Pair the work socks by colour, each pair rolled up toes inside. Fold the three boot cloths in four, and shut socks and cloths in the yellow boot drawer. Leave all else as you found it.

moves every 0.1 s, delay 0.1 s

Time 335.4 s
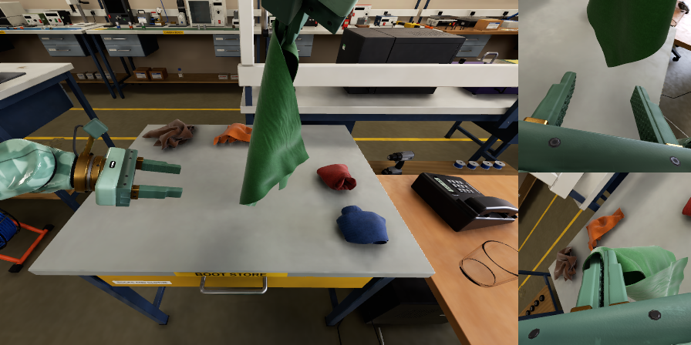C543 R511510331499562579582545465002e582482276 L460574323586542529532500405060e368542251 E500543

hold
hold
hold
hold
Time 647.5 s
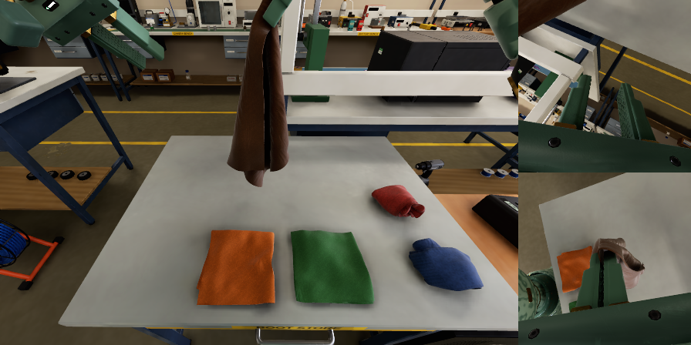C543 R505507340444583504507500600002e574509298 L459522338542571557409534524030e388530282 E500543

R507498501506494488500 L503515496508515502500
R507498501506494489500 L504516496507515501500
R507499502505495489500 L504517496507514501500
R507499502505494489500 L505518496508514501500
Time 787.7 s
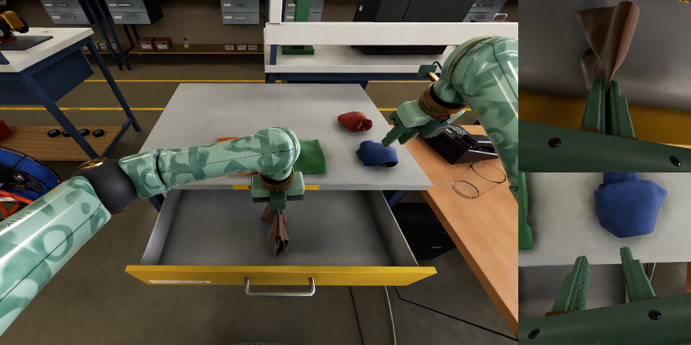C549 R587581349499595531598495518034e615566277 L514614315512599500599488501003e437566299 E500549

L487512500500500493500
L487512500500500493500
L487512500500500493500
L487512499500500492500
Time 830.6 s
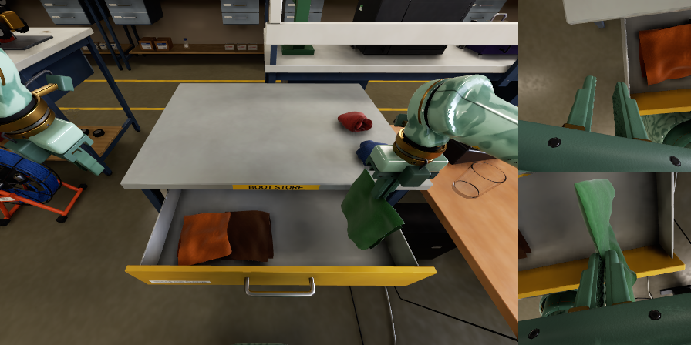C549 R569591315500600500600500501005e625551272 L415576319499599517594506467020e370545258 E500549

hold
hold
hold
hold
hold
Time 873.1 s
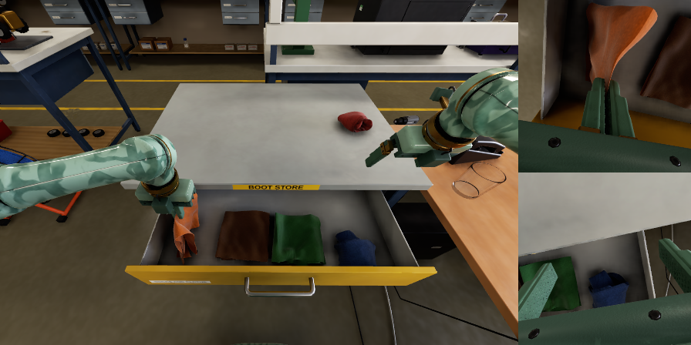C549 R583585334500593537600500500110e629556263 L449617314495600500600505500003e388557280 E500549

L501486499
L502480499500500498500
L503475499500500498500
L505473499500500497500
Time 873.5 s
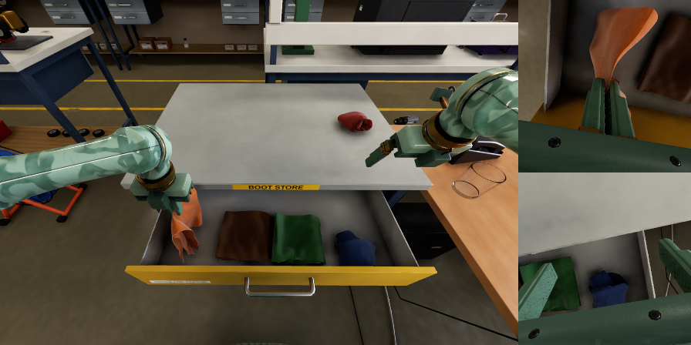C549 R583585334500593537600500500110e629556263 L449609314497600500600503500003e387553280 E500549

L507473499500500497500
L512477499
L518480499
L523484500e516494516
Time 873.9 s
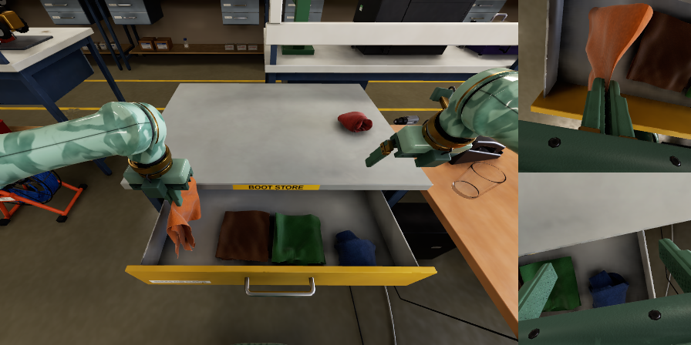C549 R583585334500593537600500500110e630556263 L453600314500600500600500500003e387548282 E500549

L524488500
L525491500
L526493500
L527495499500500499500
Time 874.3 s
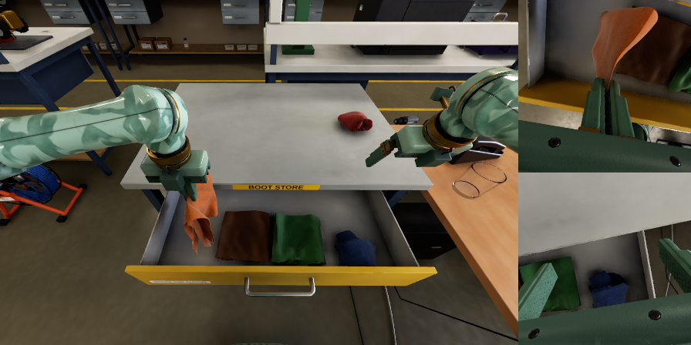C549 R583585334500593537600500500110e629556263 L465595314500600500600500501003e397544291 E500549

L527497499
L527499500
L528499500
L527499499
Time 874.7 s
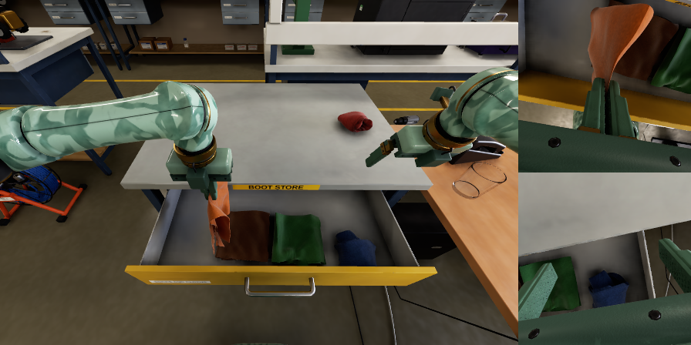C549 R583585334500593537600500500110e629556263 L477594314500600500600500500003e407543297 E500549

L527499499e525502510
L527499499
L526500499
L521500500
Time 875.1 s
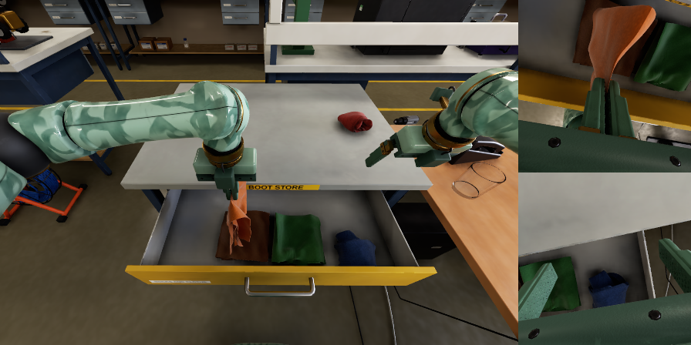C549 R583585334500593537600500500110e629556263 L489594314500600500600500500003e418543301 E500549

L514499500
L507499499
hold
hold
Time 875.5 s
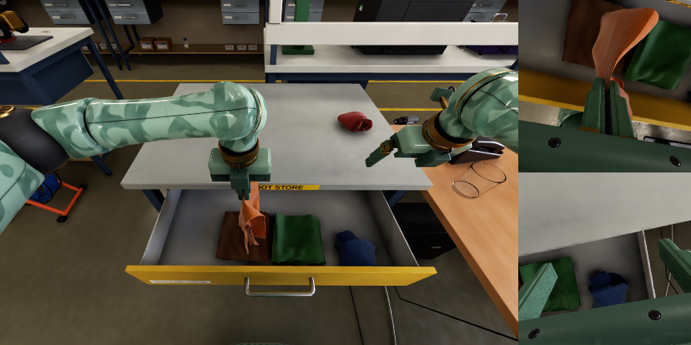C549 R583585334500593537600500500110e629556263 L493594314500600500600500501003e421543302 E500549

hold
hold
hold
hold
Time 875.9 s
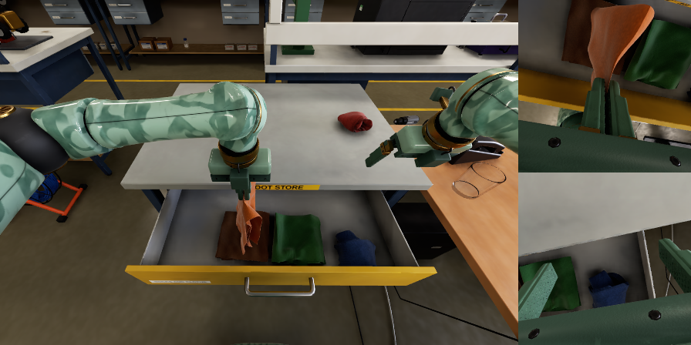C549 R583585334500593537600500500110e629556263 L493594314500600500600500500003e421543302 E500549

hold
hold
hold
hold
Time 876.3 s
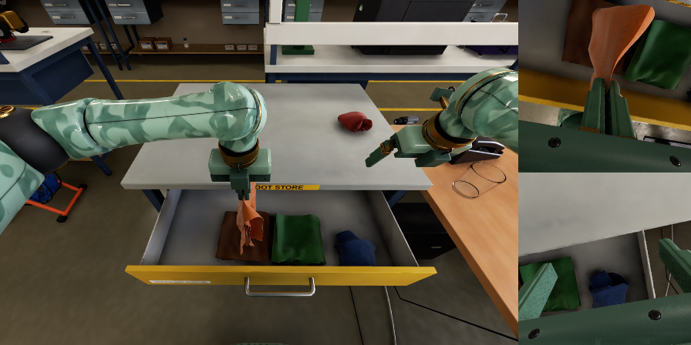C549 R583585334500593537600500500110e629556263 L493594314500600500600500500003e421543302 E500549

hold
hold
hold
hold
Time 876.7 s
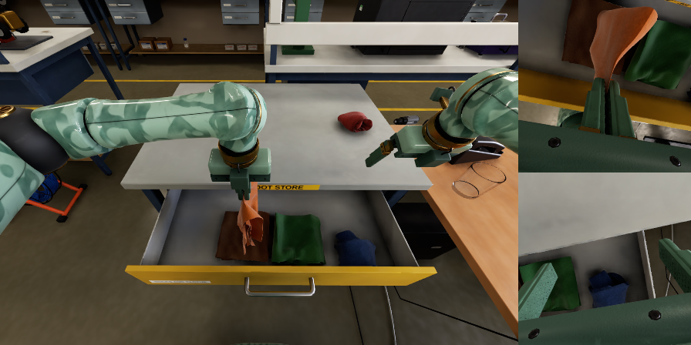C549 R583585334500593537600500500110e629556263 L493594314500600500600500500003e421543302 E500549

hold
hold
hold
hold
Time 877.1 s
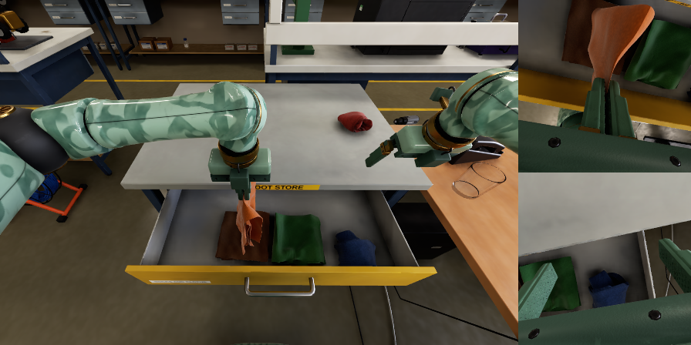C549 R583585334500593537600500500110e629556263 L493594314500600500600500500003e421543302 E500549

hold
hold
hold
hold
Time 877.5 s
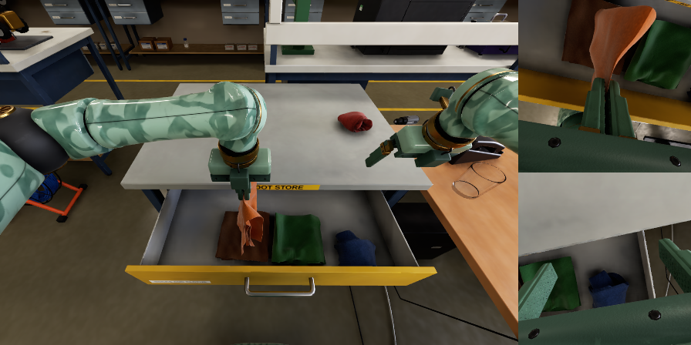C549 R583585334500593537600500500110e629556263 L493594314500600500600500500003e421543302 E500549

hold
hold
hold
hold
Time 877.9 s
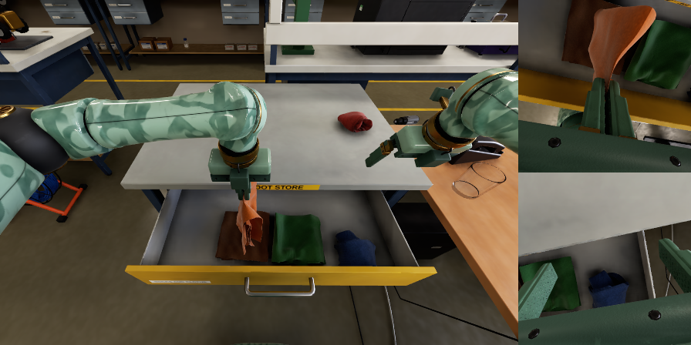C549 R583585334500593537600500500110e629556263 L493594314500600500600500500003e421543302 E500549

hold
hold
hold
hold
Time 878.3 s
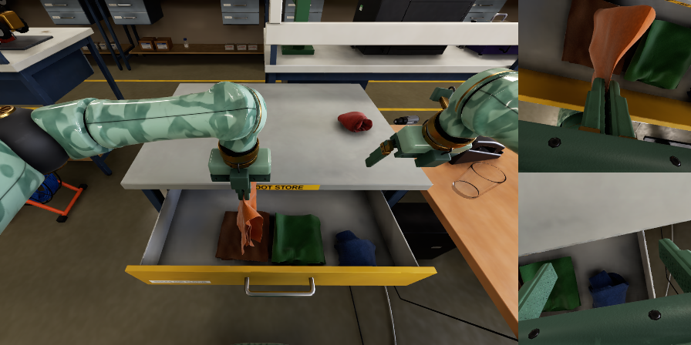C549 R583585334500593537600500500110e629556263 L493594314500600500600500500003e421543302 E500549

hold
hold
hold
L498504500
L495508500500499500500
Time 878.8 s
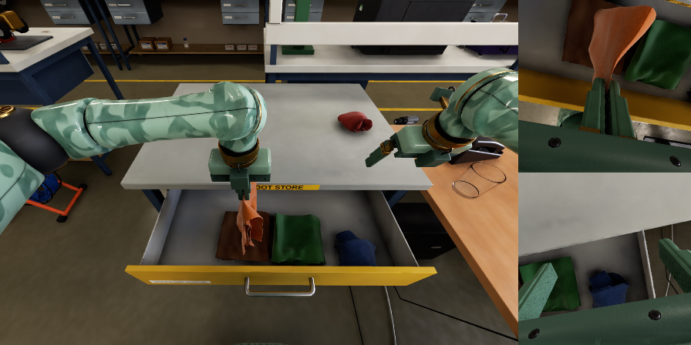C549 R583585334500593537600500500110e629556263 L493595314500600500600500500003e421543302 E500549

L492512500
L489513500500500499500
L486513500500500498500
L485513499500500497500
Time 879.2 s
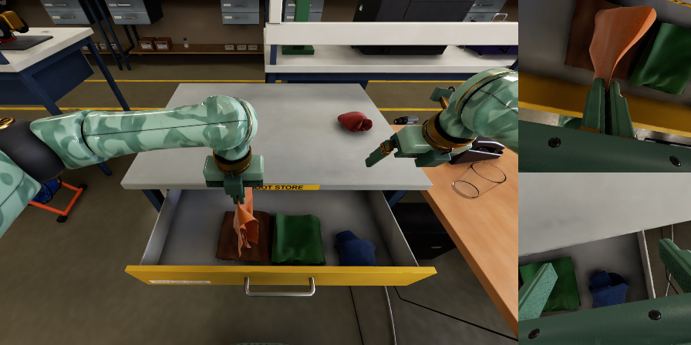C549 R583585334499593537600500500110e629556263 L488601314502600500600498501003e416548300 E500549

L485512499500500497500e482517491
L485512500500500497500
L485512500500500497500
L485512500500500496500
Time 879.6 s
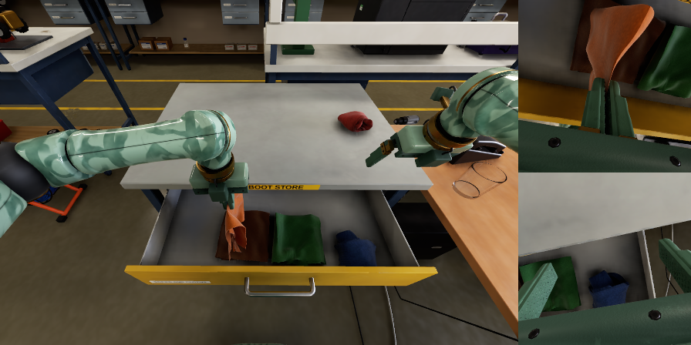C549 R583585334499593537600500501110e630556263 L482606314506600500600494501003e408554295 E500549

L485512499500500496500
L485512499500500496500
L486512499500500497500
L486513499500500497500
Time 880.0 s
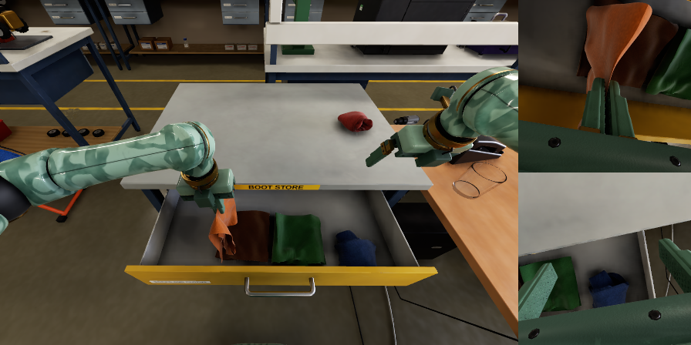C549 R583585334499593537600500500110e630556263 L475611314512599500599488501003e401559289 E500549

L486513500501500497500
L486513500500500497500
L486513499500500497500
L486513500
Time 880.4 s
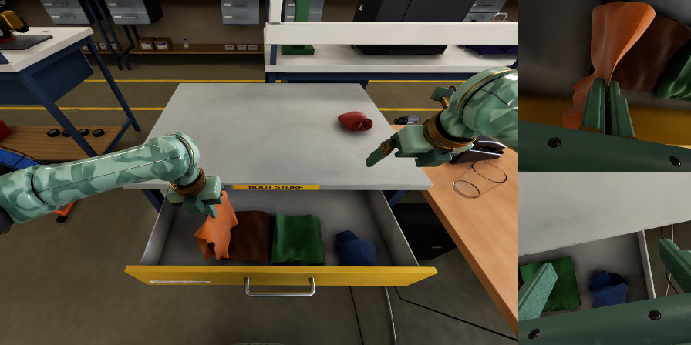C549 R583585334499593537600500500110e630556263 L470617314516599500599484501003e396562285 E500549

L485513499500500498500
L485513499
L486513500
L486513500
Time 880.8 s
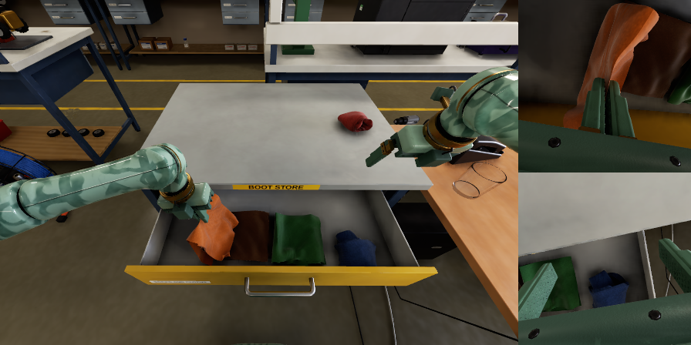C549 R583585334500593537600500500110e630556263 L463623314518598500598482501003e390566278 E500549

L485513499500500501500
L485513499
L485514499500500501500
L485513500501500502500
